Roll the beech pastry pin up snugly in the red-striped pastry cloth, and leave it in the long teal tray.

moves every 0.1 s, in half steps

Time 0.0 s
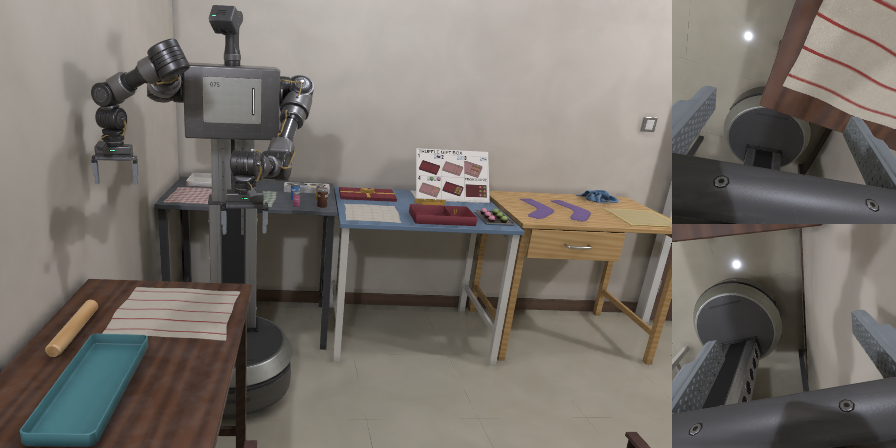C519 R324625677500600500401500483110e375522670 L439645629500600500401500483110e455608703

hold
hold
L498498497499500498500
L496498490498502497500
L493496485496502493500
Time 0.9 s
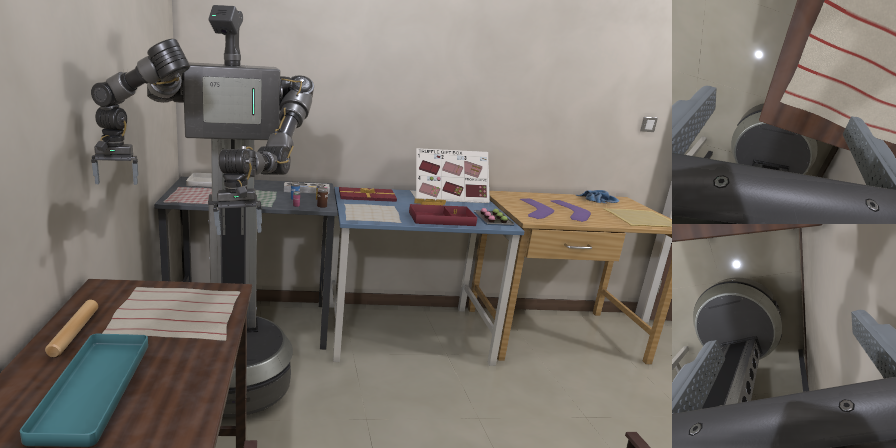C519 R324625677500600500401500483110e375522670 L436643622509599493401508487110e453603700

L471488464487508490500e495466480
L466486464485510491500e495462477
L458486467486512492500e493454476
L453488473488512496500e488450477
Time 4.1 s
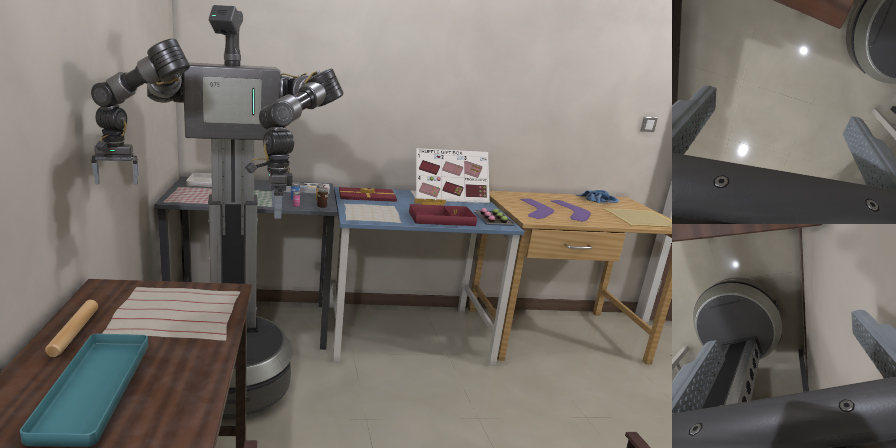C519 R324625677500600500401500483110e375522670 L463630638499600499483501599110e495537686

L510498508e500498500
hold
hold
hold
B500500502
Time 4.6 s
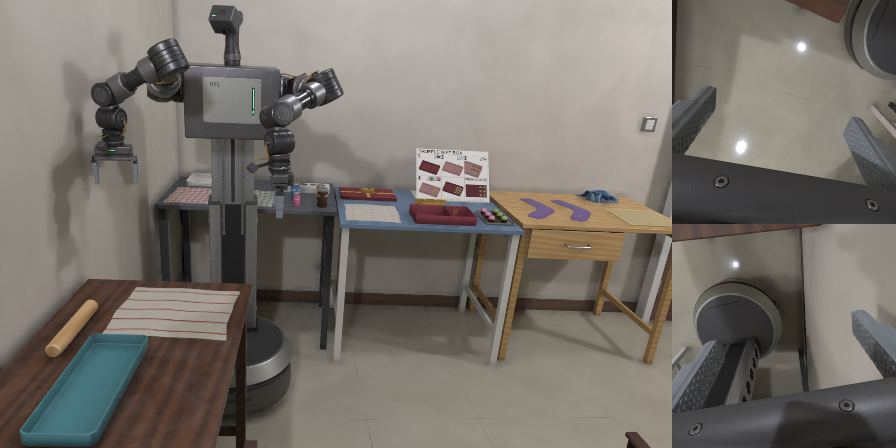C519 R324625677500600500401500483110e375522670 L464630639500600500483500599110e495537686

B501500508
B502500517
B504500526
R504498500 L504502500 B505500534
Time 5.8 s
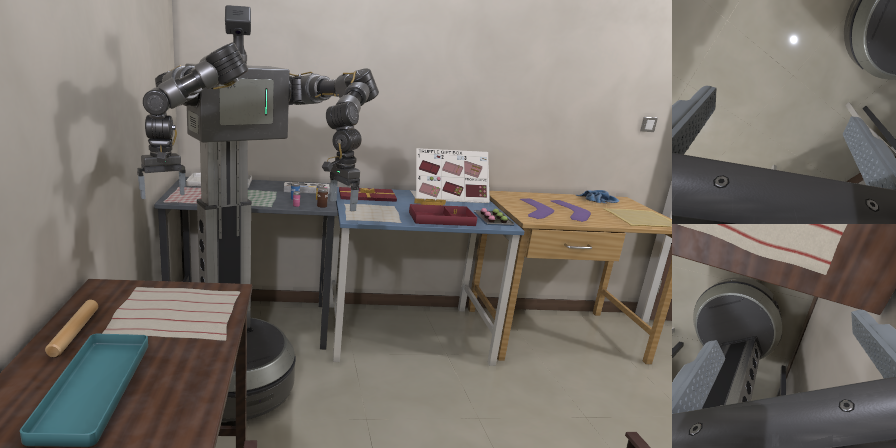C519 R376625647500600500416500445110e425522661 L519630668500600500445500583110e529537724

B511501581
B511501583
B511501582
R499500503 B511501582
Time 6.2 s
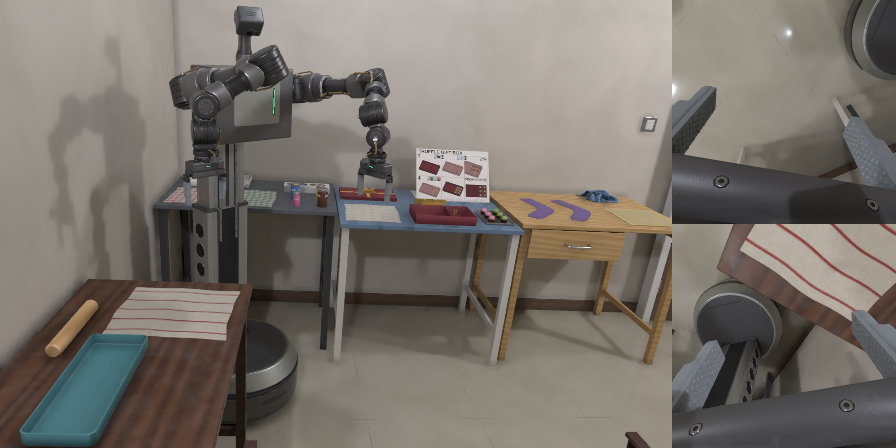C519 R412625640500600500432500426110e456522666 L545630695500600500426500567110e541537752

B511501580
B511501577
B510501572
B509501568
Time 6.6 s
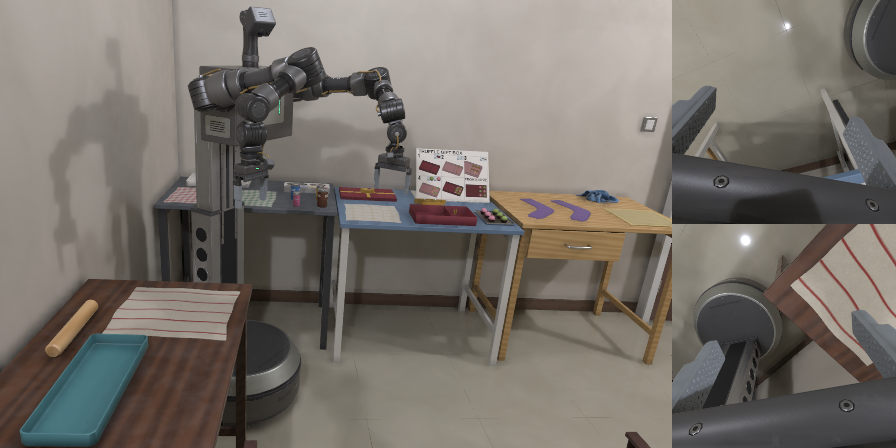C519 R446625642500600500451500413110e483522677 L563630726500600500412500548110e546537781

B508501563
B507501556
B507501549
R496500498 L499498498 B506501541
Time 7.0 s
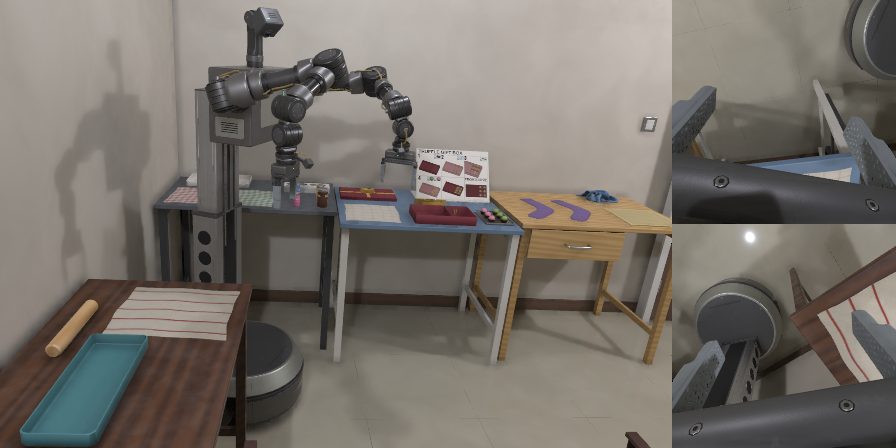C519 R471625648500600500467500405110e501522689 L571630752500600500405500532110e545537802

B505500534
L500500496 B503500526
B502500517
L496498498500502500500 B501500509
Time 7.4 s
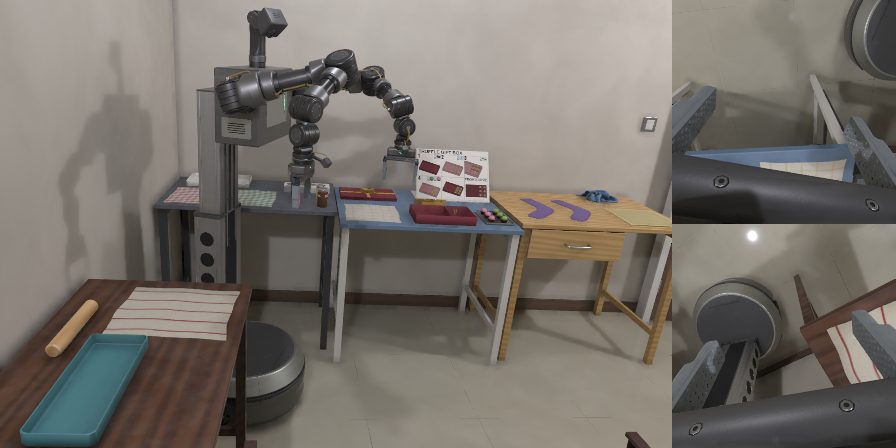C519 R482625652500600500475500403110e509522695 L574630764500600500403500524110e543537812

R496500498 L496498498 B502500501
B507500495
B513500490
B520500484
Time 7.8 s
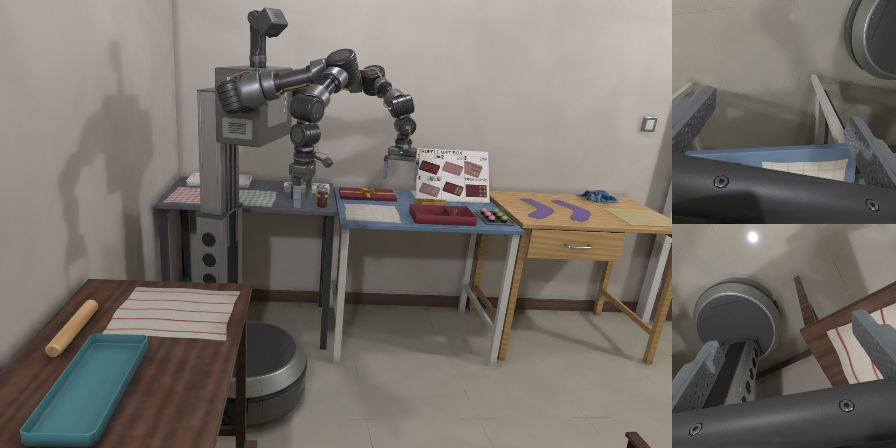C519 R483625651500600500475500403110e511522694 L576630762500600500403500526110e546537810

R506502499 B526500479
L505502497 B532500474
B537499470
B543499466
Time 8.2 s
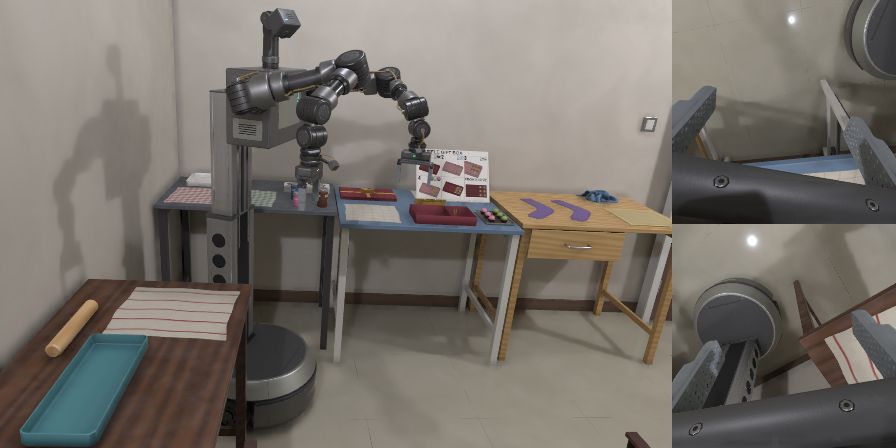C519 R488625643500600500468500405110e518522684 L588630748500600500405500532110e562537798

B548498463
R501500497 L501502497 B552498460
B556498458
R501502497 B559498457
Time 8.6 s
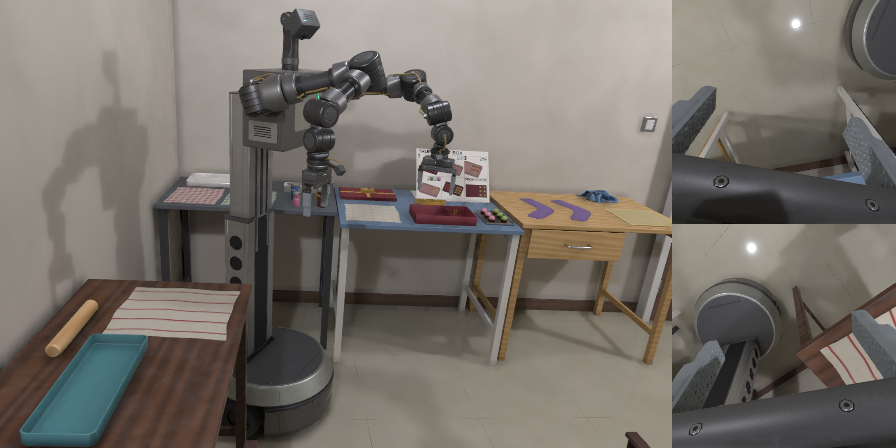C519 R494625629500600500457500410110e529522666 L606630721500600500410500543110e585537774

B564497452
L501500497 B565497451
B567497450
B569496449
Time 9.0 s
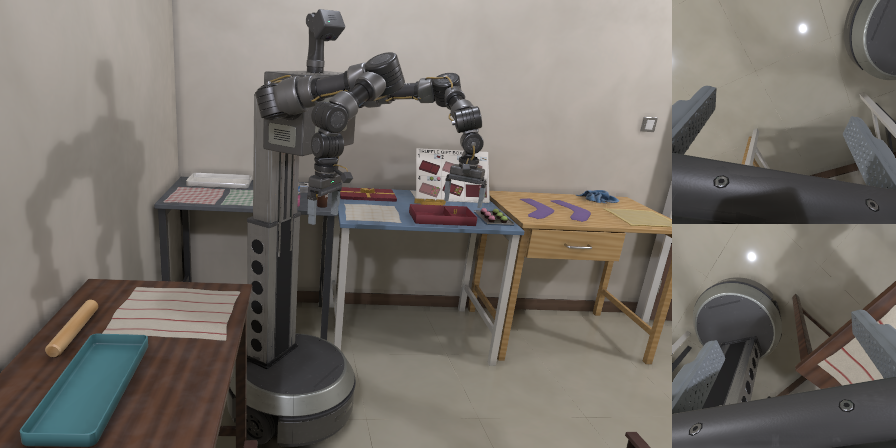C519 R500625611500600500445500417110e540522642 L624630686500600500417500555110e611537741

B570496448
B570496450
B570496451
B569496451
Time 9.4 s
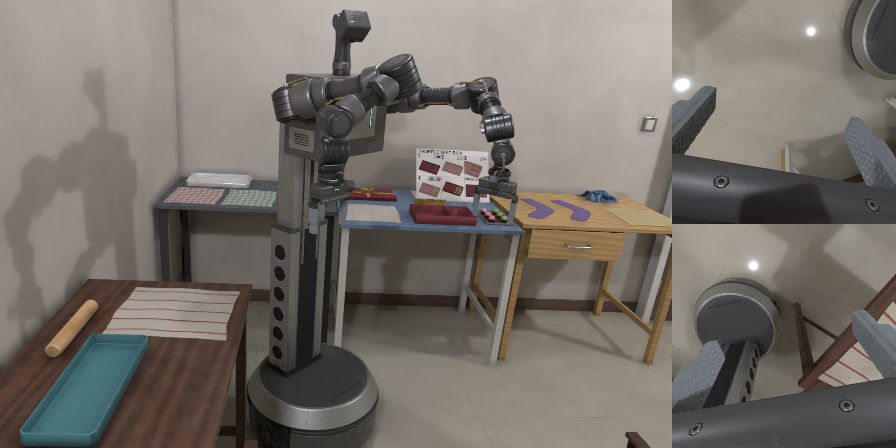C519 R503625591500600500432500427110e547522615 L637630644500600500427500568110e633537701

B566497454
B564497455
B561497456
B558497458
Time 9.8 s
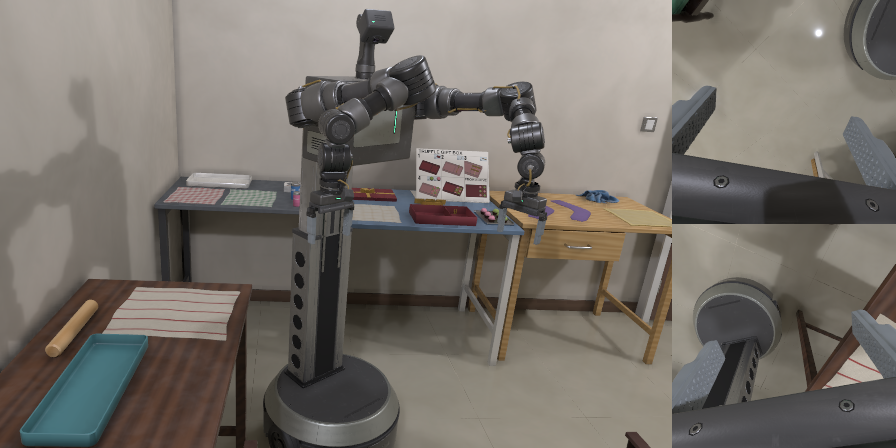C519 R504625571500600500422500437110e551522589 L644630606500600500437500578110e648537663

B555497461
B550498465
B546498468
B541498471
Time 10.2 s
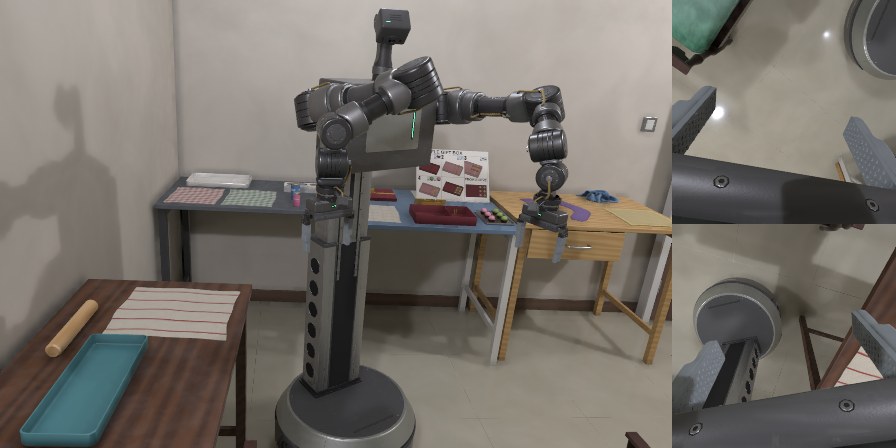C519 R502626556500600500416500446110e551522569 L646630574500600500446500584110e656537630

B535498475
B529499480
R499498503 B523499485
L501496506 B517499488
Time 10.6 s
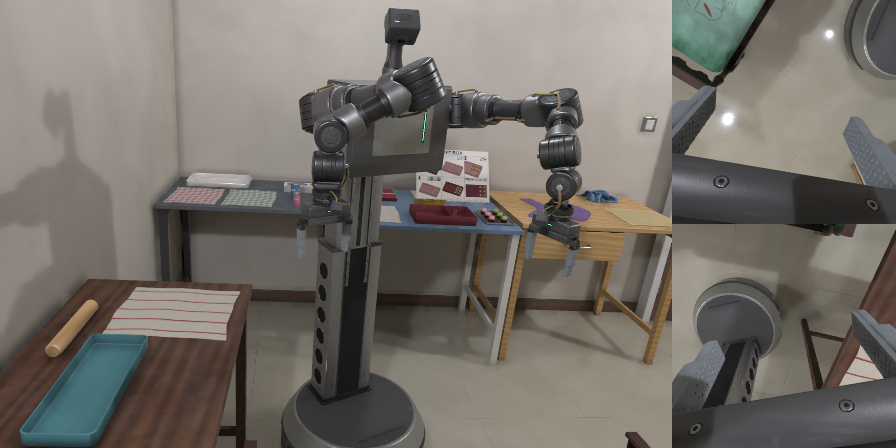C519 R500626547500600500412500452110e550522557 L645630555500600500452500588110e659537611

B511499492
hold
L499498506
hold
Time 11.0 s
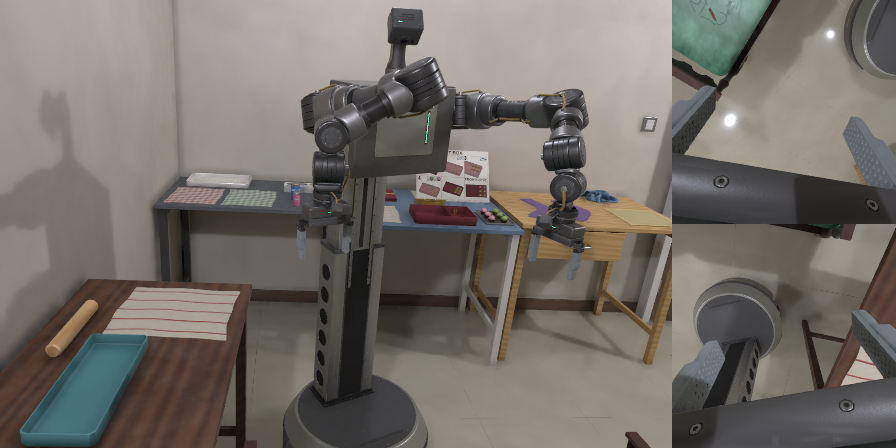C519 R501625545500600500412500453110e551522554 L645630552500600500453500588110e660537608

hold
hold
hold
hold
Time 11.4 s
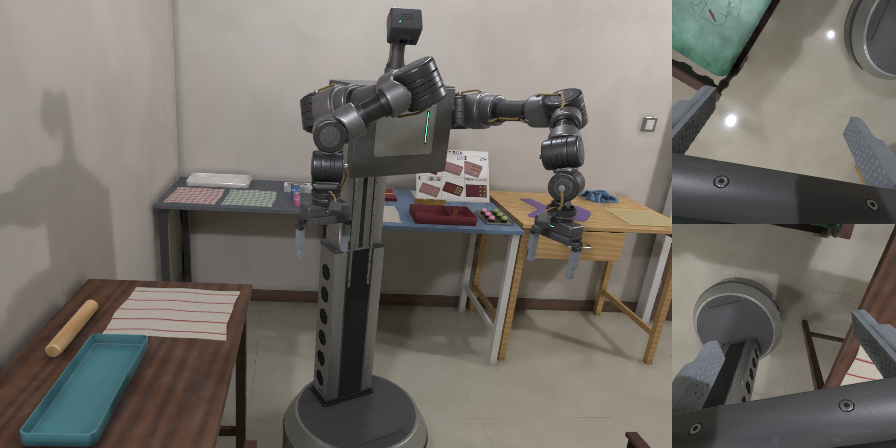C519 R500625545500600500412500453110e550522554 L645630552500600500453500588110e660537607

hold
hold
B500500500
B501500498
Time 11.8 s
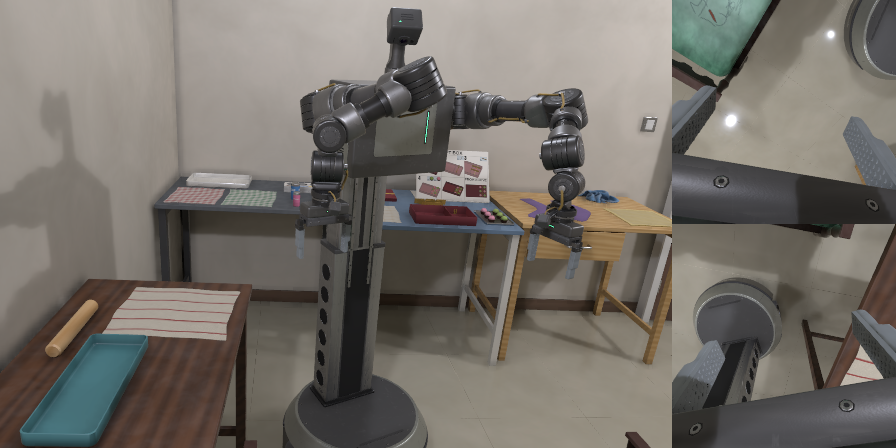C519 R500625545500600500412500453110e550522554 L645630552500600500453500588110e660537607

B502500493
B503500487
B505500482
B507500477
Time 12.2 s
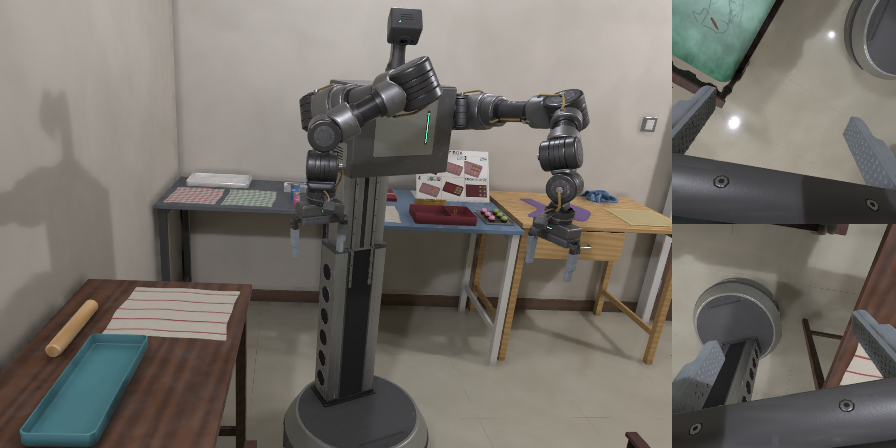C519 R496625546500600500410500456110e546522553 L641630547500600500456500590110e658537602

R497500499 B509500472
L498500497 B510500467
B511500461
B512500456
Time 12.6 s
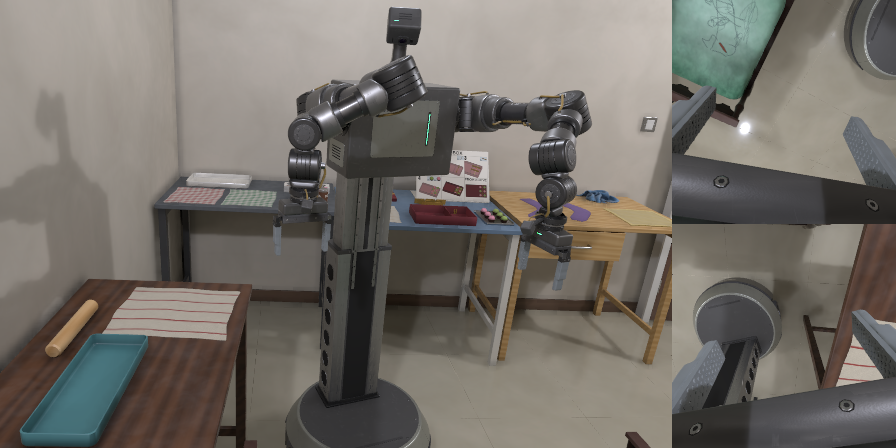C519 R485625547500600500406500466110e536522549 L629630534500600500466500594110e652537586

B513499452
R498500501 B515499447
B516499444
R498500501 B517499439
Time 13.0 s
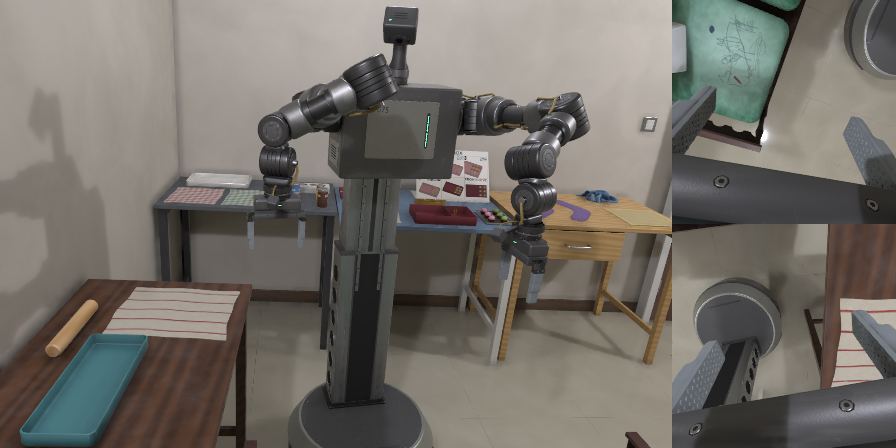C519 R469625552500600500402500481110e519522545 L609630516500600500481500598110e639537564

L497500499 B518499436
B520499431
B520499429
B521498425
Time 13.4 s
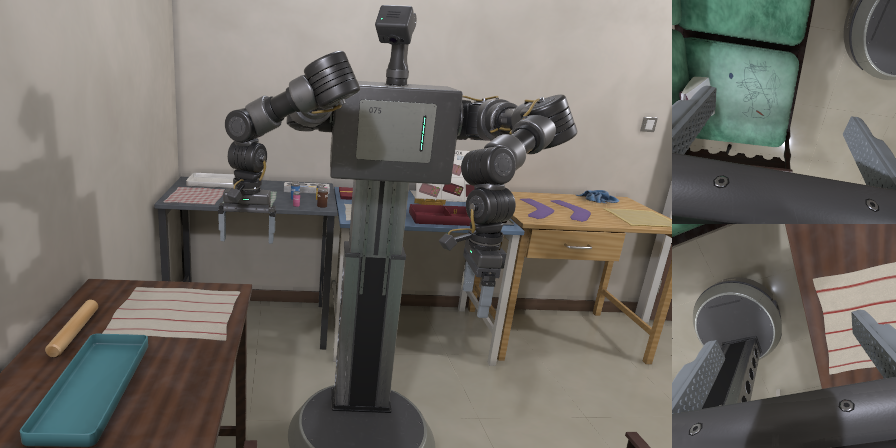C519 R449625562500600500400500502110e497522545 L579630497500600500502500600110e618537538

B521498422
B522498420
B523498419
B523498418
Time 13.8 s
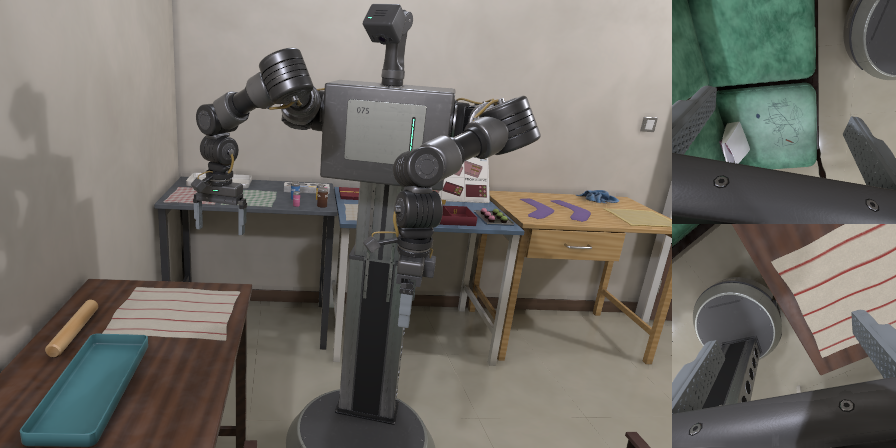C519 R429625578500600500403500526110e471522550 L539630484500600500526500597110e588537514

R498500501 B523498416
L498500501 B523498416
B524498415
B524497413
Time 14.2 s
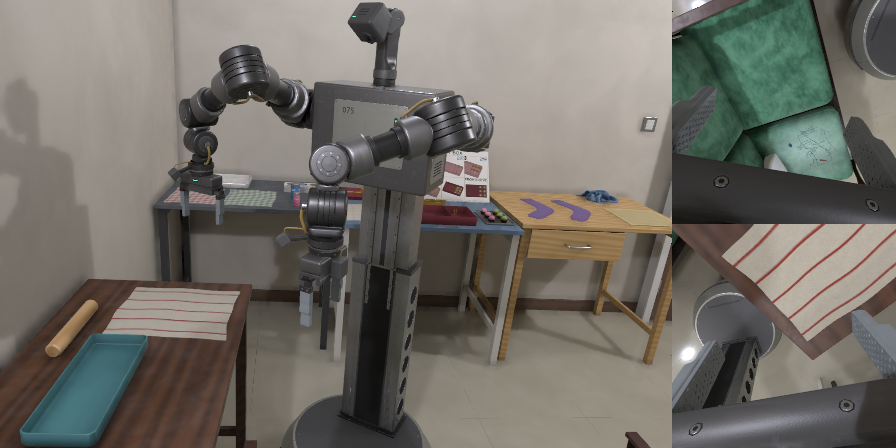C519 R413625601500600500413500550110e446522563 L495630482500600500550500586110e549537498

B523497416
B523497417
B524497417
B523497419
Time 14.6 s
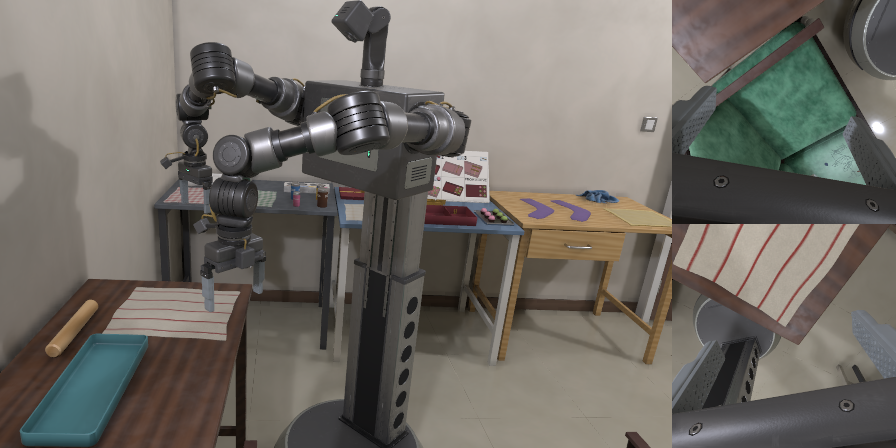C519 R403625627500600500430500571110e426522582 L451630491500600500571500570110e508537492

B522497423
B522497423
B521498428
B520498431
